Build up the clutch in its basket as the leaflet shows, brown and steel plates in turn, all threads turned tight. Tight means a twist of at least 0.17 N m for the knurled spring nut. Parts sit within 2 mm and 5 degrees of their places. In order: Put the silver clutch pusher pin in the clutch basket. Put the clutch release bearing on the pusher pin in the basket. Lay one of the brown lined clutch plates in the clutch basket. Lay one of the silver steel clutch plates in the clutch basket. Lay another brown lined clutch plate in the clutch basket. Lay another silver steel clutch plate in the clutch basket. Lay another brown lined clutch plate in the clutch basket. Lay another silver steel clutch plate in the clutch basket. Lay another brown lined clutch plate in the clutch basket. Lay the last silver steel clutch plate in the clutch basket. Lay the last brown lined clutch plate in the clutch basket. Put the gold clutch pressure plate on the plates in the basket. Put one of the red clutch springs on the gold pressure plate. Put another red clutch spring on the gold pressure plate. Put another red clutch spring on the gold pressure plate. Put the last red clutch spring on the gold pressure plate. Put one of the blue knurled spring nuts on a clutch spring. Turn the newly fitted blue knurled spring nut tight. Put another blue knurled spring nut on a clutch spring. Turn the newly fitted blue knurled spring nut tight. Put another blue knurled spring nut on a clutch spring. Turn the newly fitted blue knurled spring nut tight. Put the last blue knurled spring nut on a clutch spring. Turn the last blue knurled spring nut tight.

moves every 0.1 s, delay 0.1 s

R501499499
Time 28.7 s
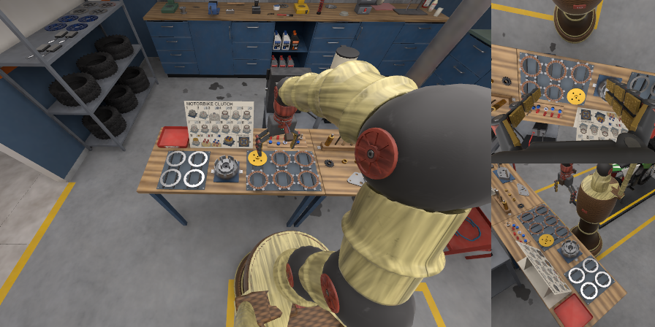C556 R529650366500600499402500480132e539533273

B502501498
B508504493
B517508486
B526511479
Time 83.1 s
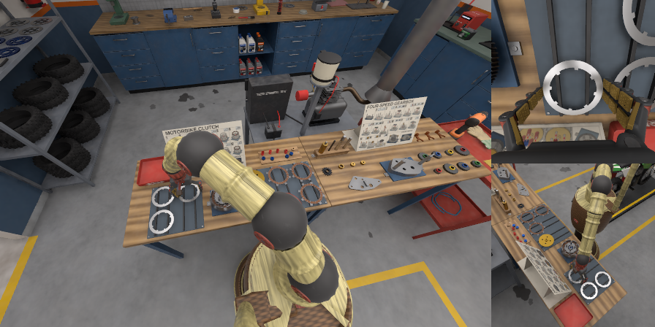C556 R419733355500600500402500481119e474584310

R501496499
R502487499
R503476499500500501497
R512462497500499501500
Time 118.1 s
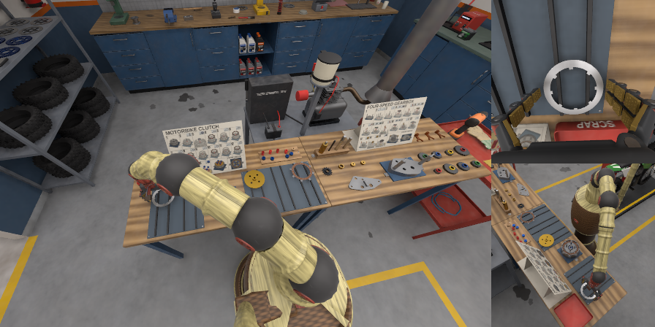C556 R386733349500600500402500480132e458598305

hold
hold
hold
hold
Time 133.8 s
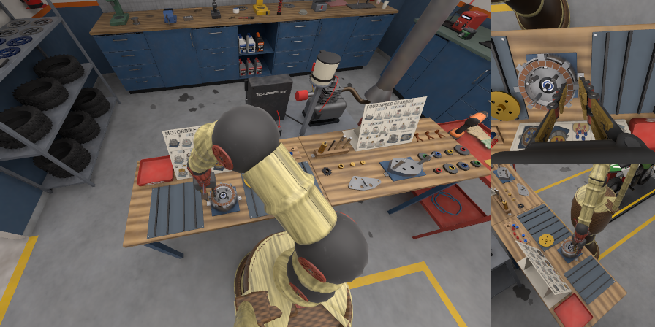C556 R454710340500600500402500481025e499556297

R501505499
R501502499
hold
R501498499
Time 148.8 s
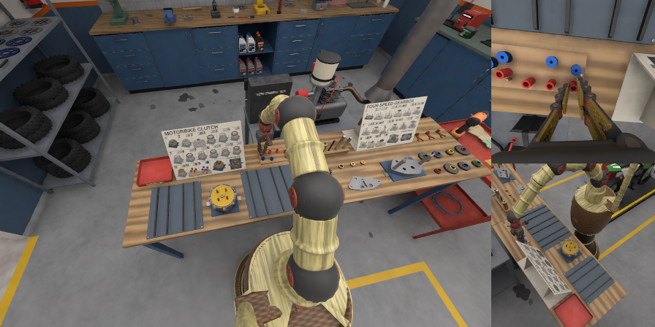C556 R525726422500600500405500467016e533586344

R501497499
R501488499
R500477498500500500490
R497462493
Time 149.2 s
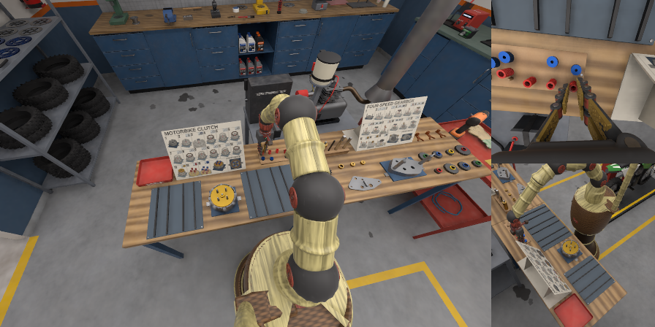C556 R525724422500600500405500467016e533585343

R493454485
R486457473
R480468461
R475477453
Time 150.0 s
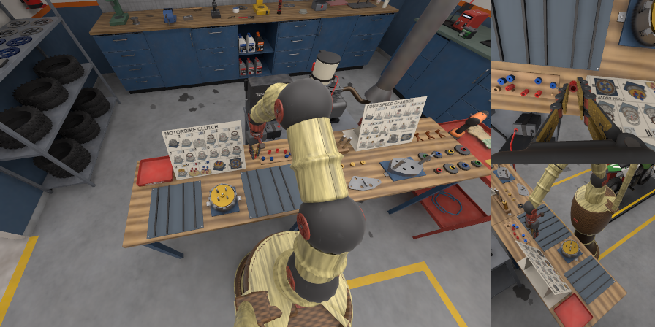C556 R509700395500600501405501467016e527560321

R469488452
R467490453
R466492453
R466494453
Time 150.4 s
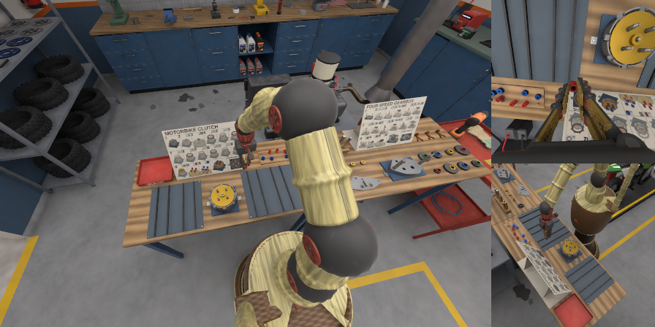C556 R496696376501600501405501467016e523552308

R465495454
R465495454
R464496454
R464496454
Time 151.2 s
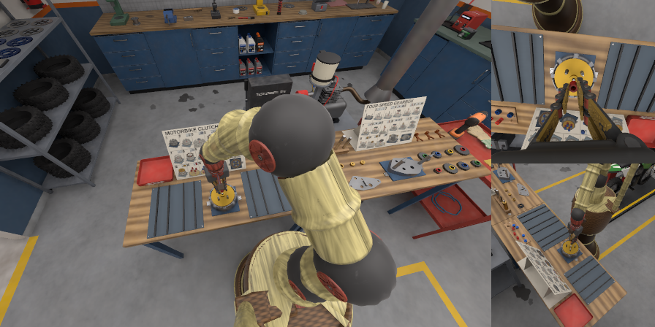C556 R468694341501600501405501467016e514545289

R492510490
R498508497
hold
hold
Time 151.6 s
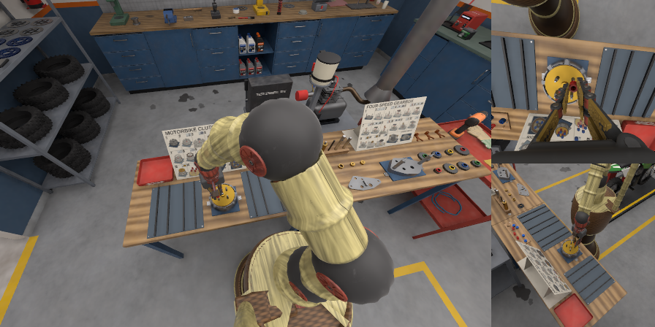C556 R464697337501600500405500467016e510547288

hold
hold
R501504499
R502509499
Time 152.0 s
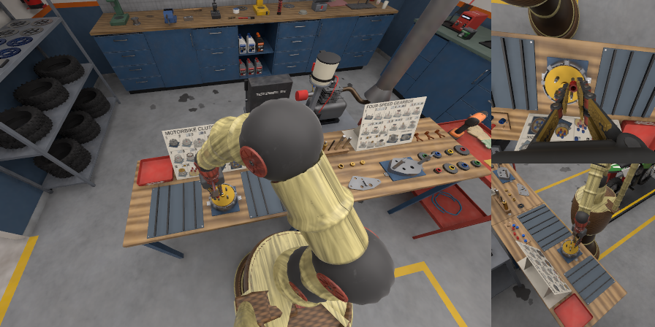C556 R464697337500600500405500467016e510547288

R502512499
R501512500
R501512499
R502511499
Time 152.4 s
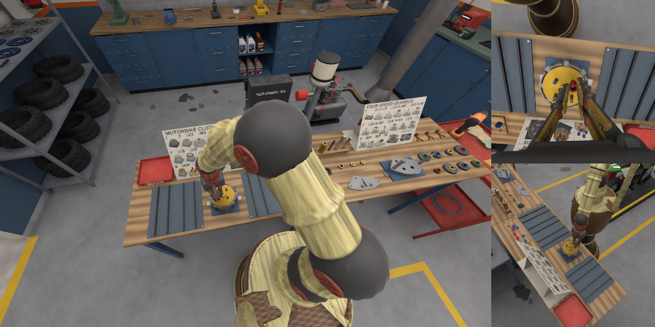C556 R464703337501600500405501467016e508549290

R501511499
R501510499
R501506499
hold
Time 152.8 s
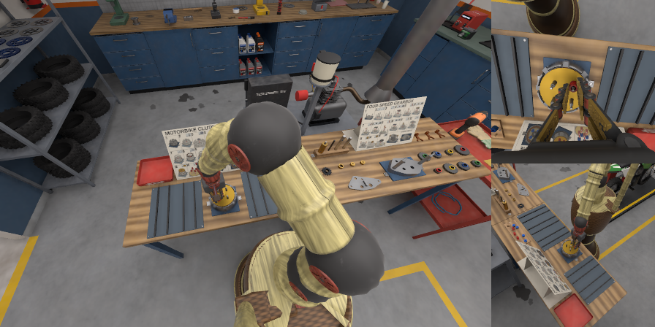C556 R464708337501600500405500467016e506552293

hold
R501498499500500501510
R501498499500501501508
hold
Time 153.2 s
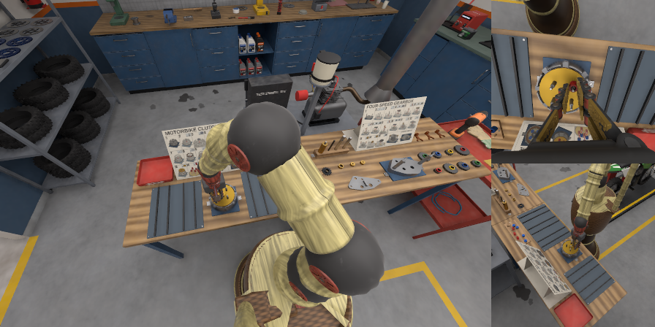C556 R464708337500600500405500467016e506552293

R501498499500500500500
hold
hold
R502499499
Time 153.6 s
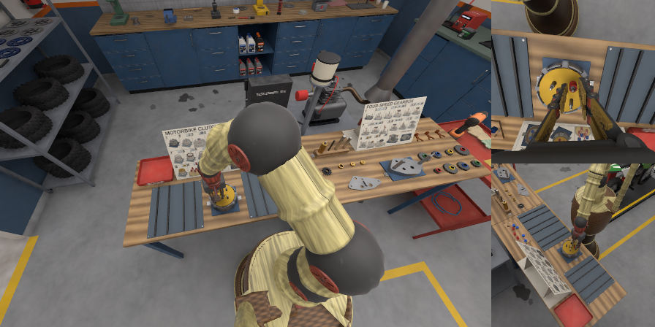C556 R464708337500600500405500468024e506552293

hold
hold
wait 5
R502487500500500500504
R505477503
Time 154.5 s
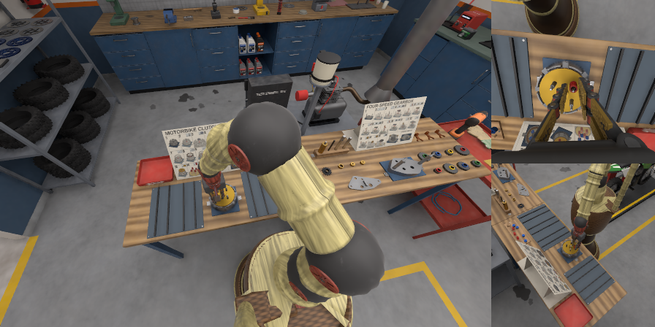C556 R465708337500600500405500468024e506552293

R514470514
R525472526
R532481538
R536494544
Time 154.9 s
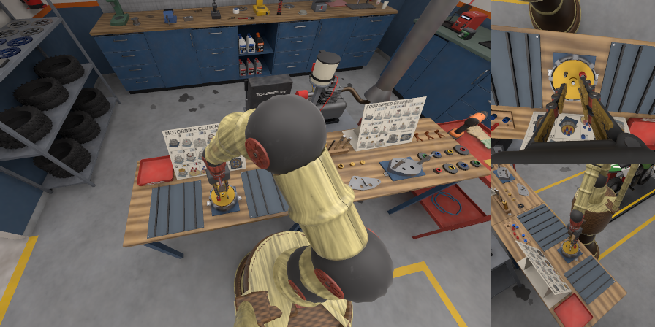C556 R471697345499600500405499468028e512547291

R538503545
R538504546501500499500
R539505544
R539507543
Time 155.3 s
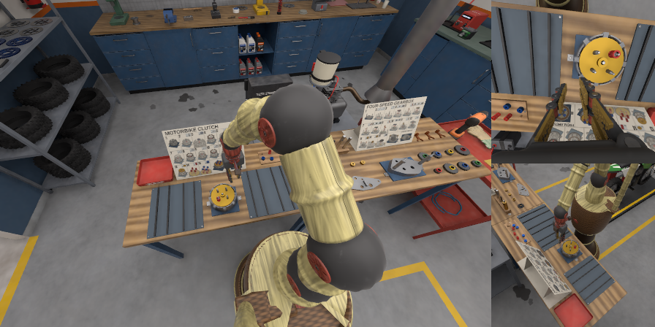C556 R486698363499600499405499468028e518549300

R539509543
R538510544
R538510545
R538510545
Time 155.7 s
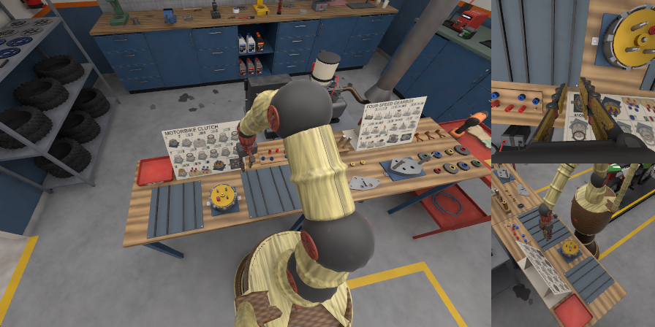C556 R501702381499600499405499468028e523555311

R538510544
R538510544
R538510544
R538510544
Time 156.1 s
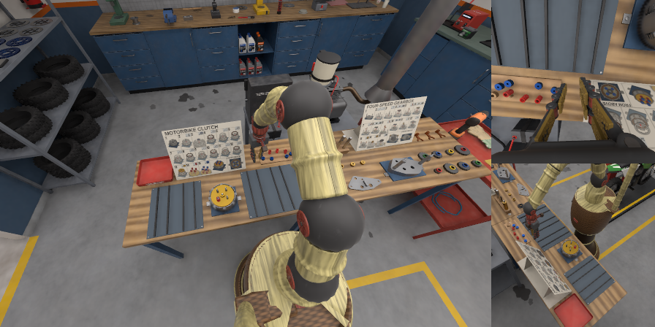C556 R516707399499600499405499468028e529562323

R538510544
R538510543
R534509540
R529510533
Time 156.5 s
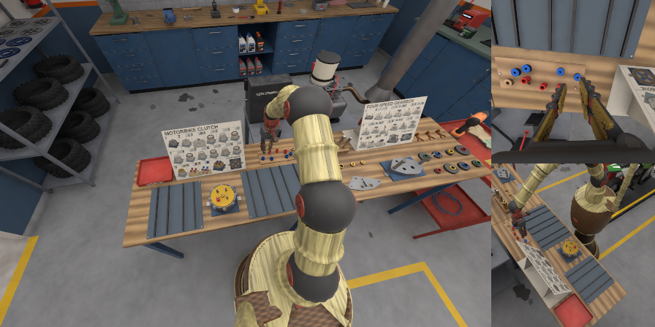C556 R531711417499600499405499468028e536572335

R518511520
R508513508
R501508501
hold
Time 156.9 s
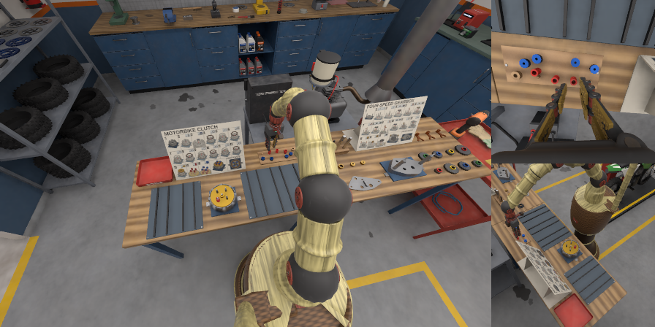C556 R537716424499600499405499468028e539580341

hold
hold
R500499499
hold
hold
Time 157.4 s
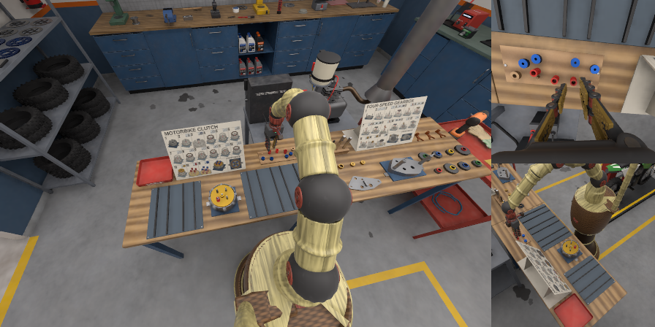C556 R537717424500600500405500468028e539581342

R499499499
hold
hold
hold
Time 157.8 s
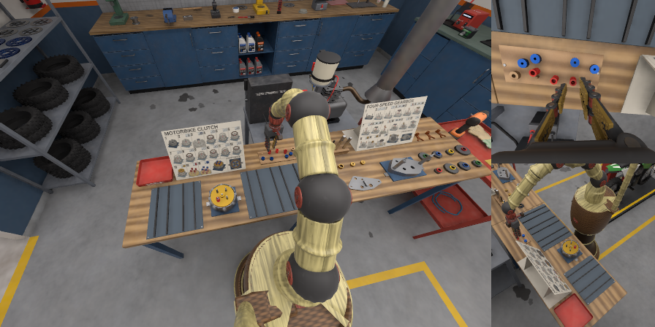C556 R537717424500600500405500468028e539581342

R501505498
R501511498
R500517498
R500516500
R500514499
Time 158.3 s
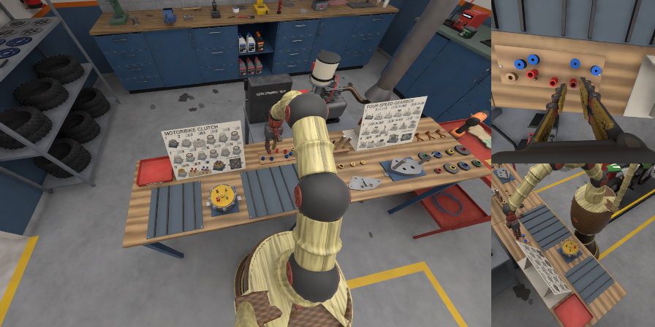C556 R537721424500600500405500468028e539583343

R500509499
R500504498
hold
hold
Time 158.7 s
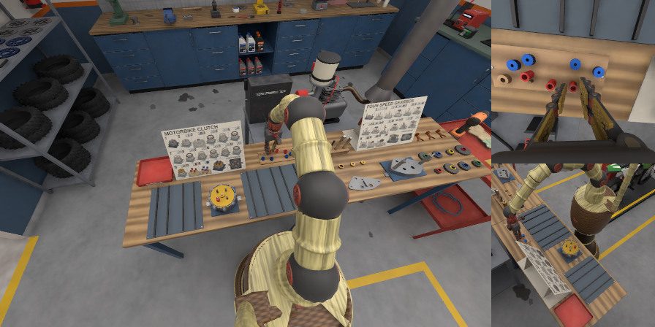C556 R537726424500600500405500468028e539587345

hold
hold
R500499499500500500482
hold
R500498499
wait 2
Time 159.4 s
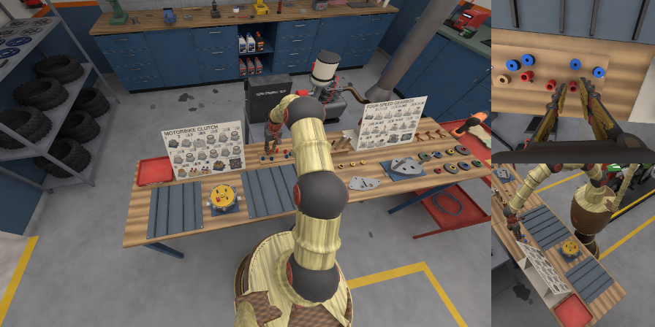C556 R537726424500600500405500468028e539587345

hold
hold
hold
hold
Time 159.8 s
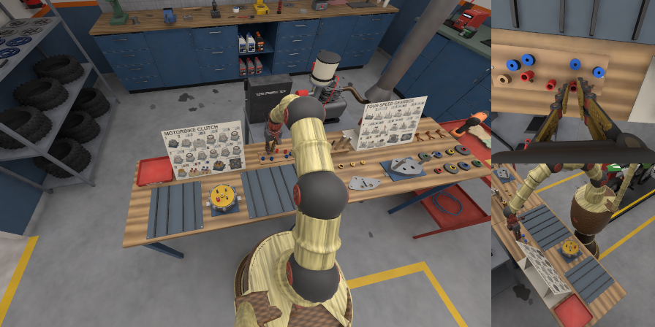C556 R537726424500600500405500468017e539587345

hold
R500493499
R500483499
R498469496500500500492
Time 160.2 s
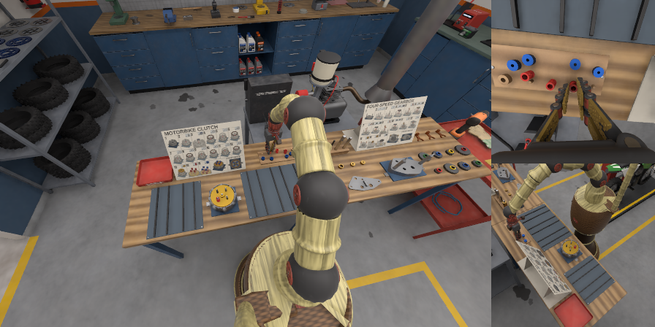C556 R537725424500600500405500468016e539586345

R493456490
R483456481
R471466470
R463479461
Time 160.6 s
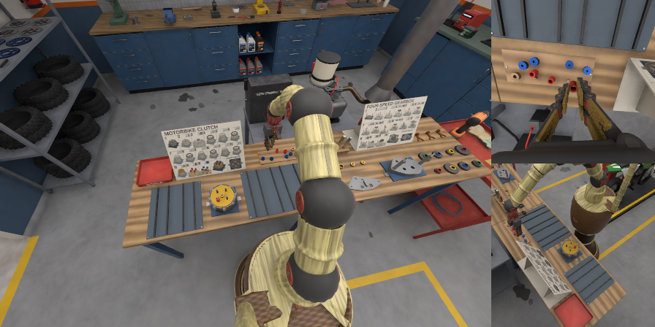C556 R532710419500600500405500468016e537575338

R460485459
R459487459
R460487458
R461486458
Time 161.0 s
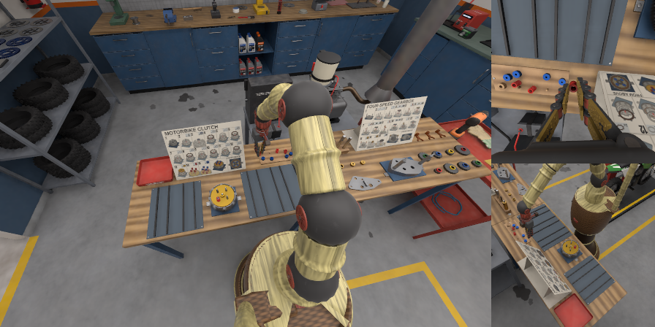C556 R516704403500600500405501468016e530565327

R461486457
R461487458
R461487459
R461487458
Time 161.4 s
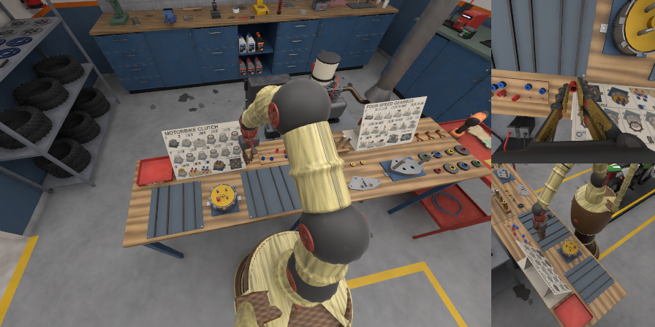C556 R500699386501600501405501468016e523556315

R461488458
R460489458
R460491458
R460493457
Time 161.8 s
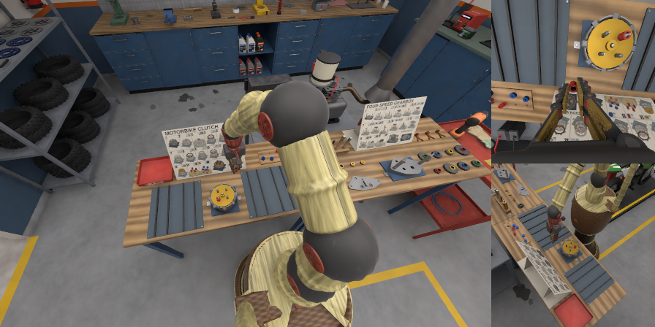C556 R484694370501600501405501468016e518551304

R460495457
R463497460
R466500465
R475506473
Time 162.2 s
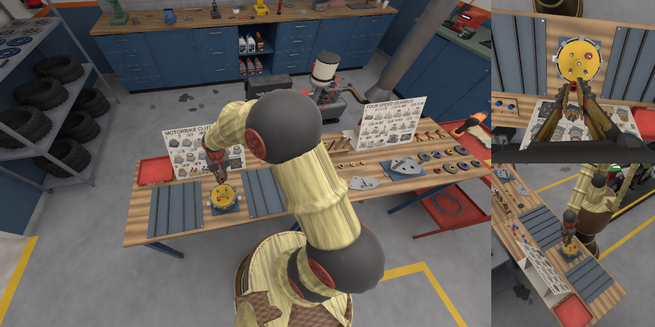C556 R468693353501600501405501468016e512548295

R486511484
R496511494
R500505498
R501500499
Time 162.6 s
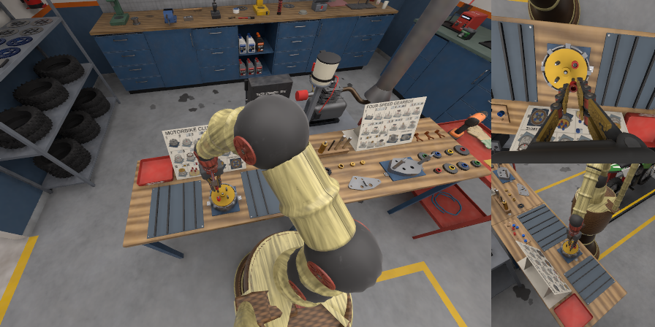C556 R463697348501600500405500468016e508550294

hold
hold
hold
R501498500
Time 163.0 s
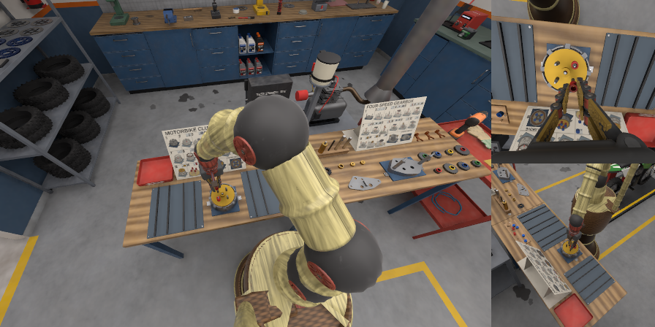C556 R462697347500600500405500468016e508550294

hold
R502497500
hold
hold
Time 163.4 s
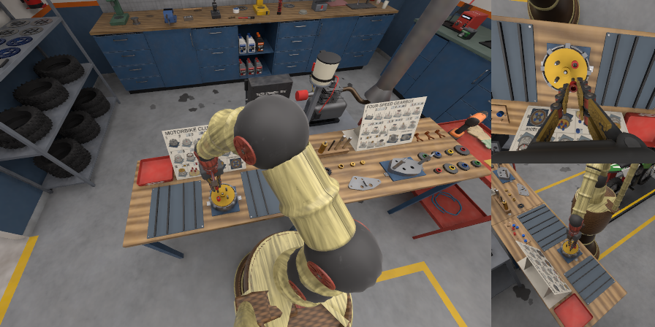C556 R462697348500600500405500468016e508550294

hold
R501504499
R501509499
R502512499
R501512500
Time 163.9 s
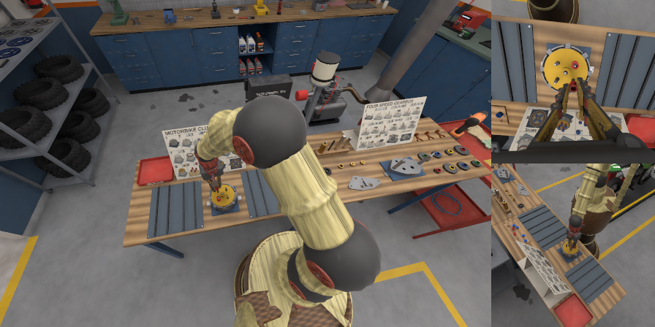C556 R462699348500600500405500468016e507551295

R501512500
R502512499
R502511499
R501509499
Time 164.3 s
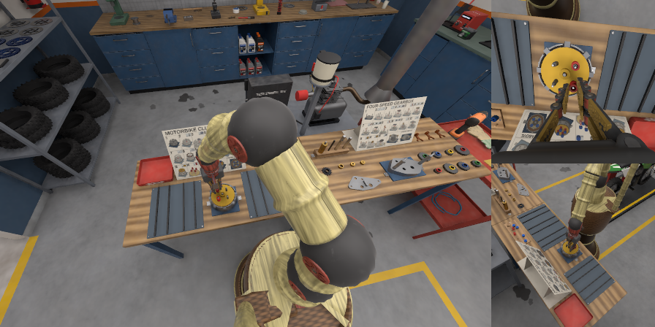C556 R463705348500600499405500468016e505553298

R501505499
hold
hold
R501499499500500500510
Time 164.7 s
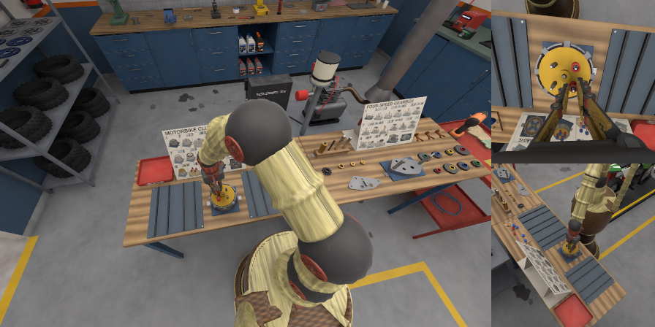C556 R462708348500600500405500468016e504555299

R501499499500500500508
hold
hold
hold
hold
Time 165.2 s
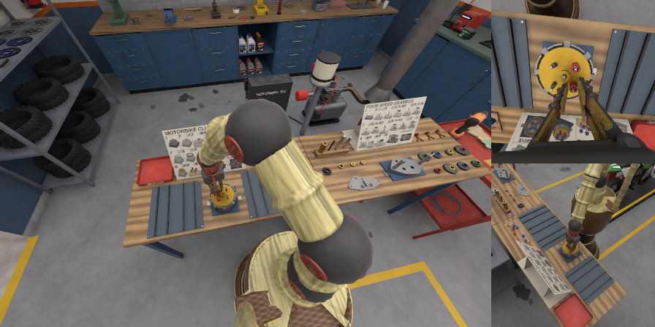C556 R463708348500600500405500468025e504555299

hold
hold
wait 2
R502489500500500500504
R504479502
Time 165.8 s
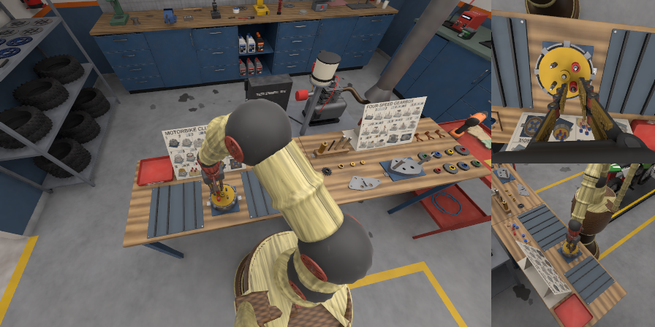C556 R463708348500600500405500468024e504555299

R513470510
R524471519
R534480529
R540492535500500500500
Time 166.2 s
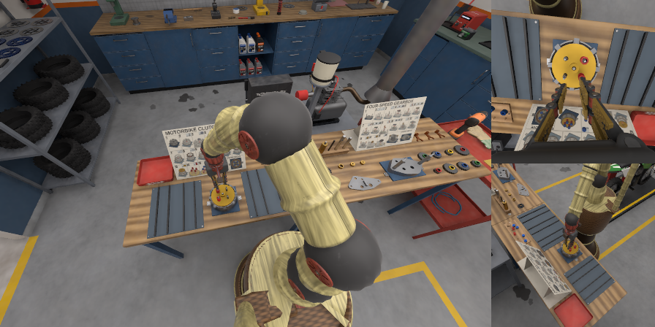C556 R469697354500600500405500468028e510550297

R542501537
R542503537
R542505536
R543506536
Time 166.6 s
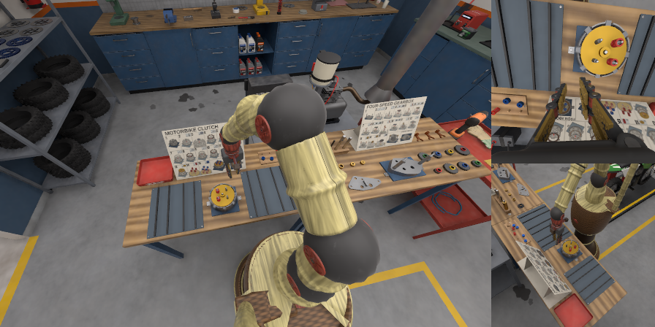C556 R485698368499600499405499468028e517551303

R542507536
R542508536
R542509536
R542509537
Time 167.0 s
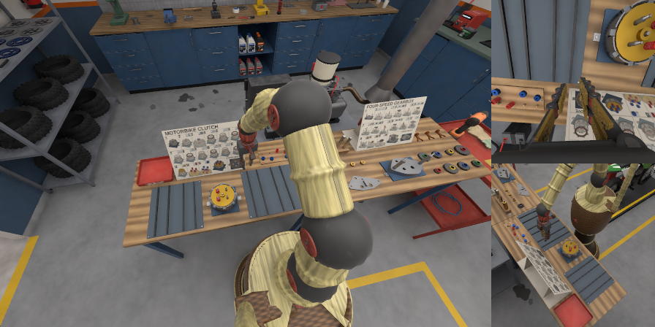C556 R502701384499600499405499468028e523555313

R542509537
R542509536
R542509536
R542508536
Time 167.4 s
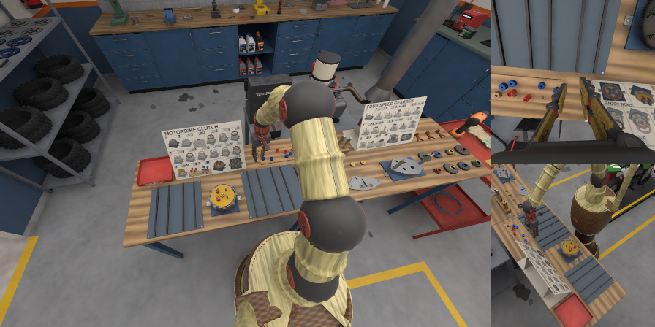C556 R518705398499600499405499468028e530562323

R541509536
R541509536
R541509537
R541508535
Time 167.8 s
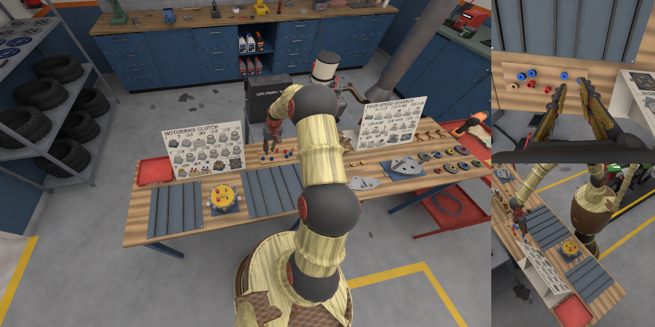C556 R535709414499600499405499468028e538570333

R536508531
R530508526
R518511515
R507512506
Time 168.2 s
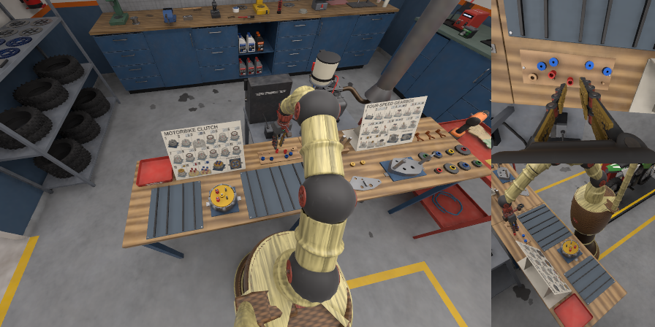C556 R548714426499600499405499468028e545580341

R500508499
hold
hold
R499498499
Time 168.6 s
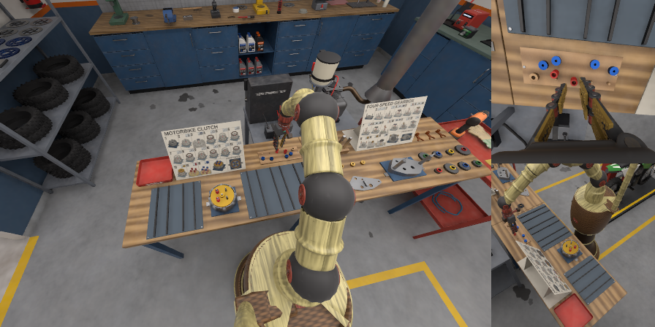C556 R549717427500600500405499468028e546583343

hold
hold
hold
R499498498
hold
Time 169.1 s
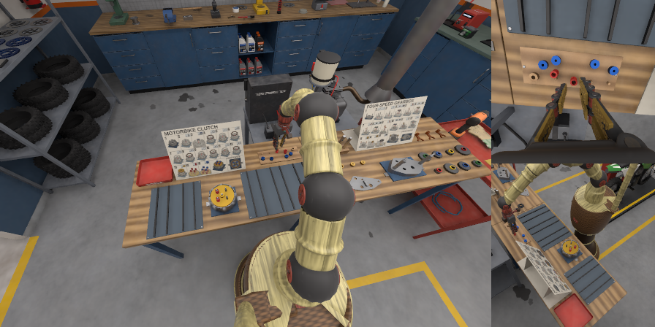C556 R549717427500600500405499468028e546583343

hold
R499499499
hold
R499502499
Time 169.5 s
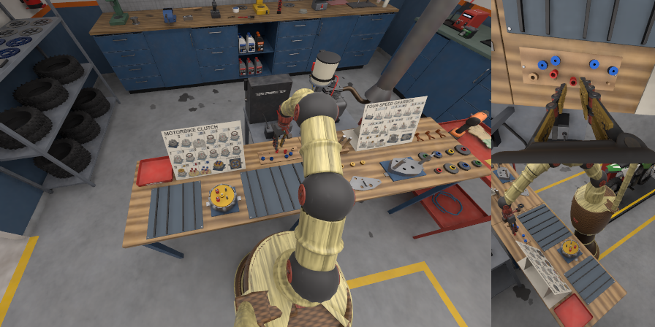C556 R549717427500600500405499468028e546583343

R500507499
R500514498
R500517499
R500516499
